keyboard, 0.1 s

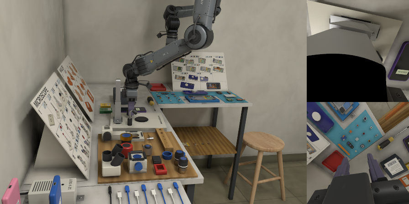R 120 253 1700, 0 100 0, -31 0 -95, 46. L -87 462 1257, 0 100 0, -12 0 99, 11. Base. Camera 515, 2 31 95, 100 -5 0

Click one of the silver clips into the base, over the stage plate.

L> f3 x11
